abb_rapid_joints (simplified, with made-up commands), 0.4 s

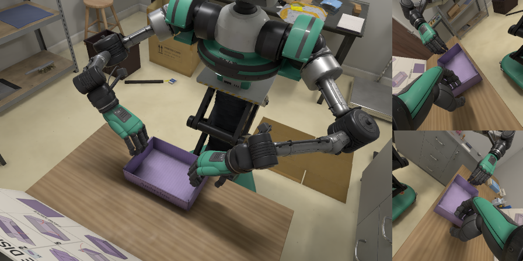R joints 65 42 -47 94 94 -85 -48, 502 -124 71, -1 0 -100, 0 100 0, 32, tips 15 23 125, 21 70 125, 4 70 125, -12 71 121, -27 72 109. L joints 71 47 -57 95 100 -78 -49, 502 128 71, 1 0 -100, -2 100 0, 32, tips 15 -23 124, 21 -70 125, 4 -70 125, -13 -71 122, -27 -73 109. Torso joints 228. Base. Camera 922 256 688, -65 -28 -71, -47 88 8
T_ROB_R: MoveAbsJ [64.5,42.3,-47.1,93.8,94.4,-84.7,-48.3], v10, fine, tool0;
T_ROB_R: g_MoveTo 32.1;
T_ROB_R: Set_thumb [14.9,23.2,124.6];
T_ROB_R: Set_index [20.6,70.1,125.3];
T_ROB_R: Set_middle [3.9,70.5,125.2];
T_ROB_R: Set_ring [-12.2,70.7,121.1];
T_ROB_R: Set_little [-27.1,72.3,109.1];
T_ROB_L: MoveAbsJ [70.6,47.4,-56.5,95.1,99.7,-78.1,-48.7], v10, fine, tool0;
T_ROB_L: g_MoveTo 31.9;
T_ROB_L: Set_thumb [14.7,-23.3,124.3];
T_ROB_L: Set_index [21.4,-70.0,125.0];
T_ROB_L: Set_middle [3.8,-70.4,125.3];
T_ROB_L: Set_ring [-12.5,-71.0,121.8];
T_ROB_L: Set_little [-27.2,-72.7,109.0];
Set_torso [227.9];
Set_base [0.0,0.0,0.0];

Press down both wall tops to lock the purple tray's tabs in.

T_ROB_R: MoveAbsJ [63.7,42.0,-47.5,93.1,93.8,-83.9,-49.4], v30, fine, tool0;
T_ROB_R: g_MoveTo 31.5;
T_ROB_R: Set_thumb [15.0,23.2,124.7];
T_ROB_R: Set_index [20.6,69.9,125.3];
T_ROB_R: Set_middle [3.9,70.4,125.3];
T_ROB_R: Set_ring [-12.2,70.8,121.1];
T_ROB_R: Set_little [-27.1,72.4,109.1];
T_ROB_L: MoveAbsJ [69.6,47.4,-56.8,94.8,99.3,-77.3,-49.5], v20, fine, tool0;
T_ROB_L: g_MoveTo 32.5;
T_ROB_L: Set_thumb [14.8,-23.1,124.3];
T_ROB_L: Set_index [21.1,-70.8,125.8];
T_ROB_L: Set_middle [3.9,-70.3,125.3];
T_ROB_L: Set_little [-27.3,-72.1,109.0];
